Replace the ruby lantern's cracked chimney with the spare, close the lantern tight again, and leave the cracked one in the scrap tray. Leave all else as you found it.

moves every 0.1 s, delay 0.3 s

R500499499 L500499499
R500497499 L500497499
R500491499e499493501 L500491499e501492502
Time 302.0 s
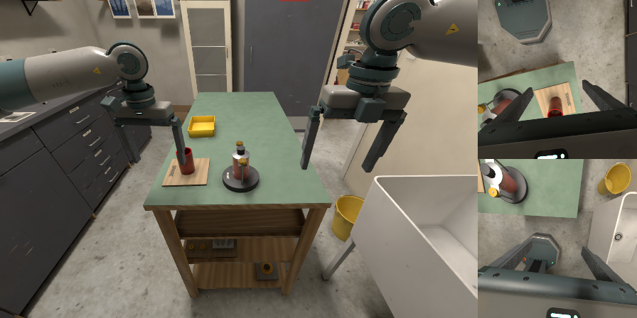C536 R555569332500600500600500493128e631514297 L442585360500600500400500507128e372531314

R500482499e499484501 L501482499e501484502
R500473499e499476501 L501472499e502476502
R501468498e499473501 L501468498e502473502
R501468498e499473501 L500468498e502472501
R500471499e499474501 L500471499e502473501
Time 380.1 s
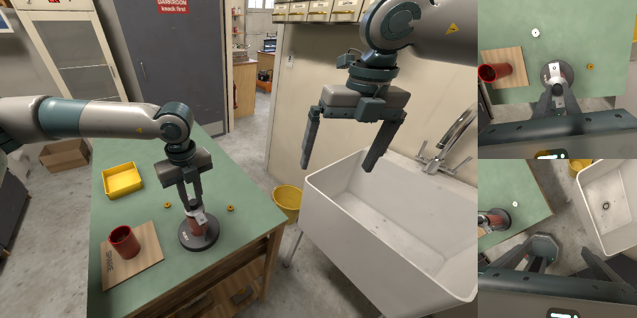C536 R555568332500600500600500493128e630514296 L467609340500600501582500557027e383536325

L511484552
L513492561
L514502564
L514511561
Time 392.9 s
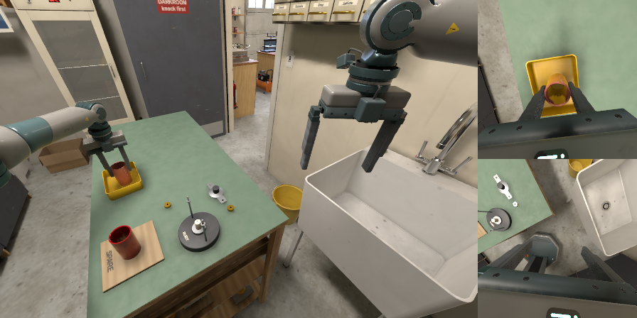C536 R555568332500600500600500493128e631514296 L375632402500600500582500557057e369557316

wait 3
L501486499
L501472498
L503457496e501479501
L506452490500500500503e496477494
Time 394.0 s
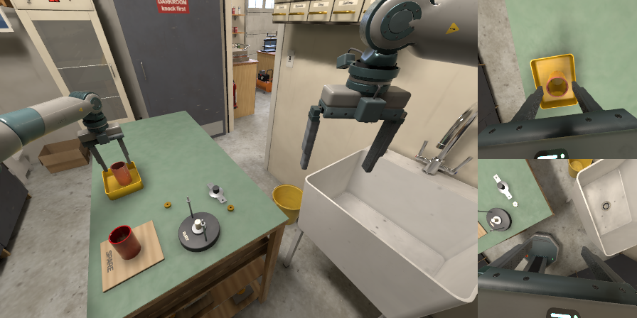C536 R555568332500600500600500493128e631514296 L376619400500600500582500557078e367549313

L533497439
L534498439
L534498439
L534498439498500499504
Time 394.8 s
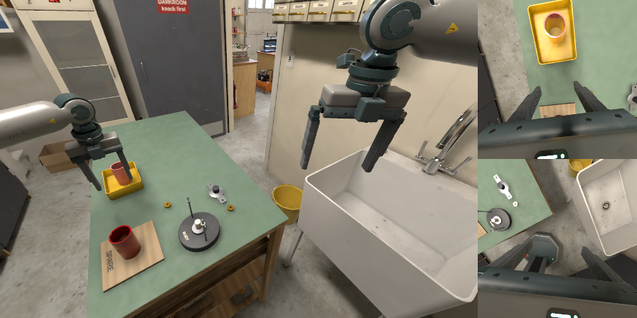C536 R555568333500600500600500493128e631514297 L395615366499600501582500557085e350549292

L533498441
L531498444
L526499452
L520499463
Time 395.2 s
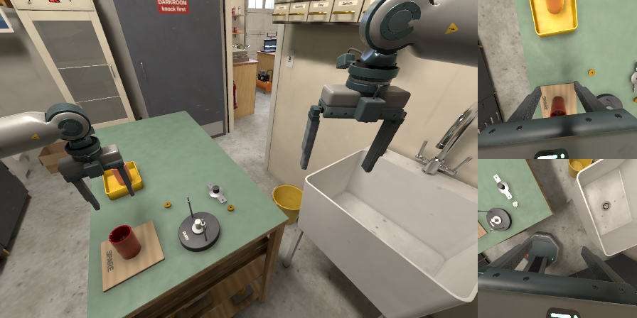C536 R555568333500600500600500493128e631514297 L407614343499600501582500557085e345549284

L513499477
hold
hold
hold
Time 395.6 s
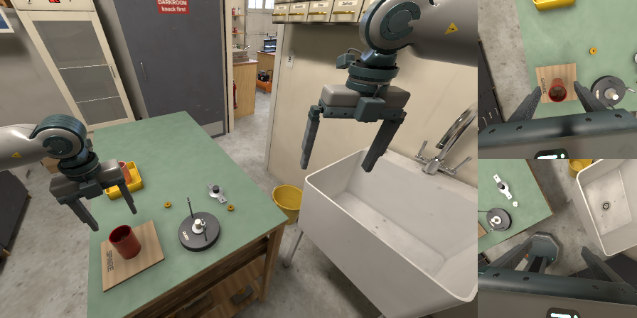C536 R555568333500600500600500493128e631514297 L414614329500600501582500557085e344549282

hold
hold
hold
L502504496
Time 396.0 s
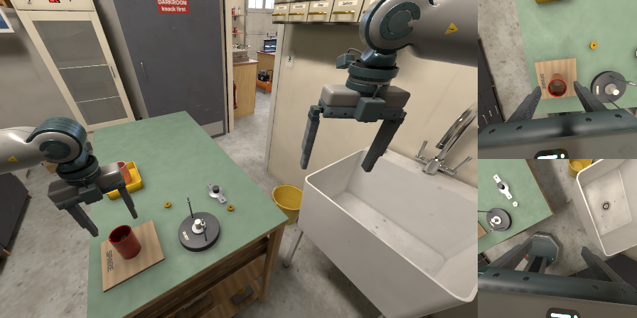C536 R555568333500600500600500493128e631514297 L416614327500600500582500557085e344549282

L504509493
L504515490
L504519491
L503527493e500506501
L502532496
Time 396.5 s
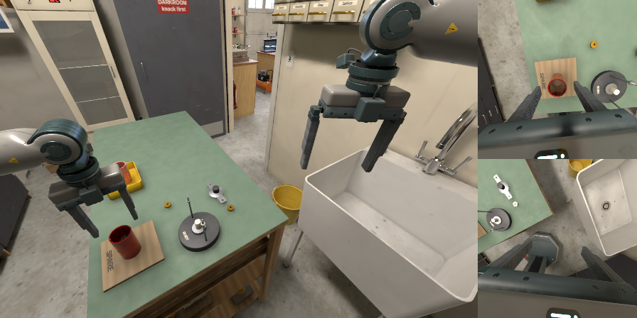C536 R555568333500600500600500493128e631514297 L416616326500600500582500557085e344550282

L501531498
L501525499
L501515499
hold
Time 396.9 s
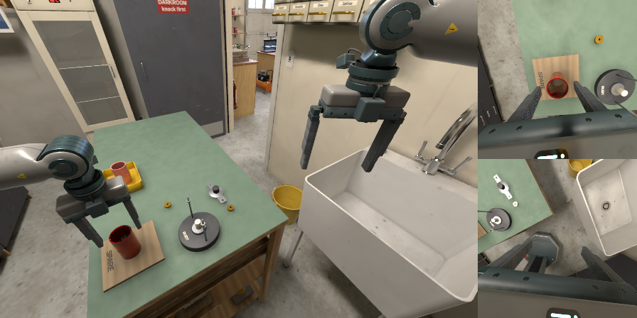C536 R555569333500600500600500493128e631514297 L417625324500600500582500557085e344553282

hold
L500499499501500500469
hold
hold
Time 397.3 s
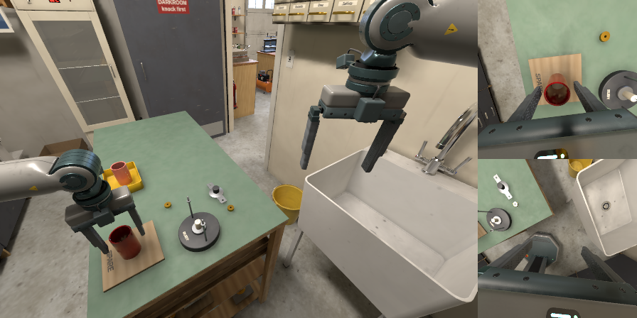C536 R555569333500600500600500493128e631514297 L417631324500600500582500557085e344554282

hold
hold
L501499499500500500496
hold
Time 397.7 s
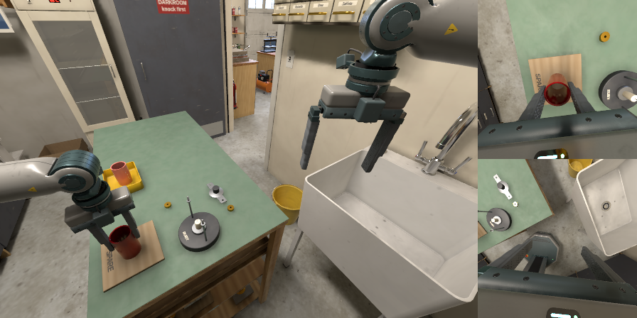C536 R555569333500600500600500493128e631514297 L417631324500600500582500557057e344554282

hold
L502486500
L506473501
L519459505
L533454509
L543451513e530471547
L548451514
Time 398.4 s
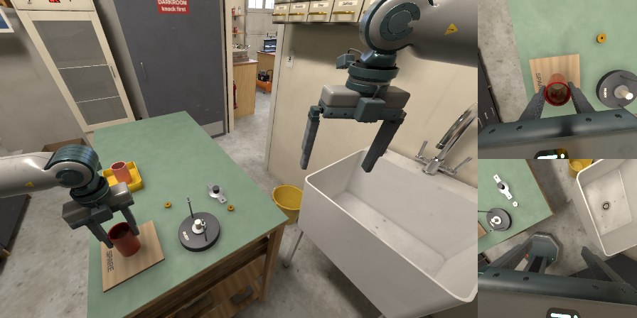C536 R555569333500600500600500493128e631514297 L418626324501600500582499557057e344553282

L549451515
L549452514
L552456515
L555463516
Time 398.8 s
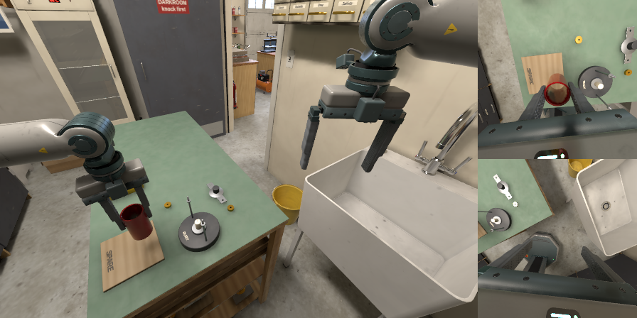C536 R555569333500600500600500493128e631514297 L432610329500600500582500557057e351545295

L558475517e553475543
L559486518
L551495515
L540498512
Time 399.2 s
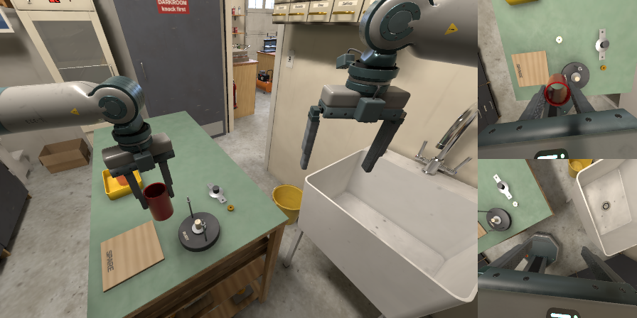C536 R555569333500600500600500493128e631514297 L452595335500600500582500557057e370533314

L523499506
L510499502
hold
L500499499
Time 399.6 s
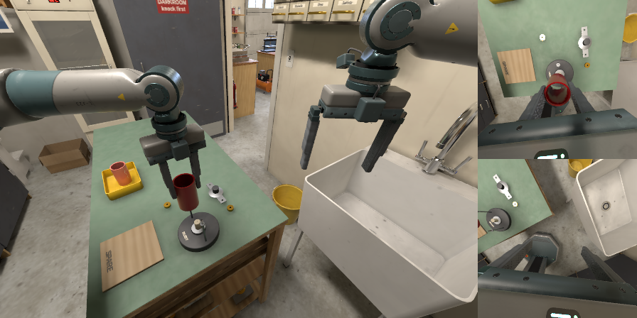C536 R555569332500600500600500493128e630514296 L466594339500600500582500557057e383529323

hold
hold
hold
hold
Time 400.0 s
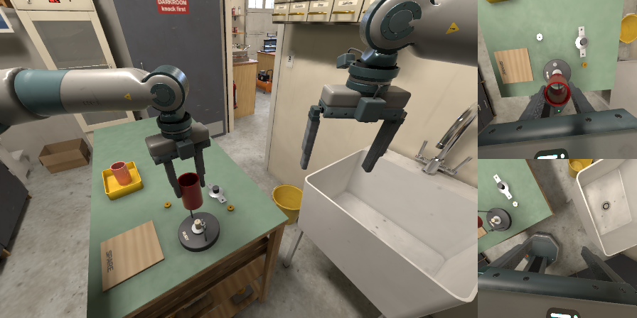C536 R555568333500600500600500493128e631514297 L467594340500600500582500557057e384529323

hold
hold
hold
L499500499
L498500499
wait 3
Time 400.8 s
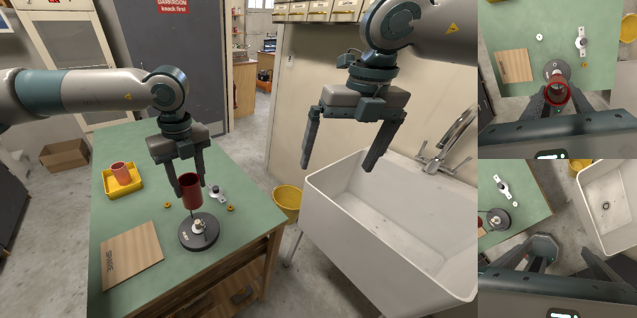C536 R555568333500600500600500493128e630514296 L467594340500600500582500557057e384529323

hold
L500509498
L500520498
L500531498
L500536499
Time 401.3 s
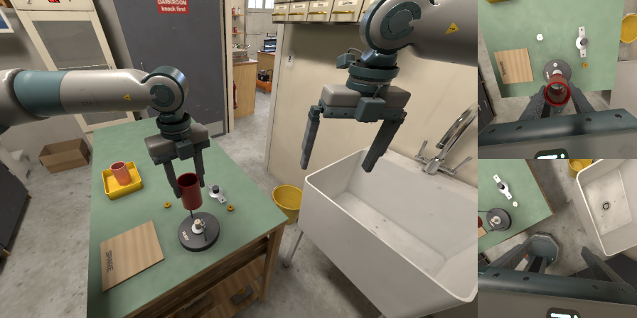C536 R555568333500600500600500493128e631514296 L467594340500600500582500557057e383530323

L500540499
L500541499e503523506
L500541499e502521505
L500539498
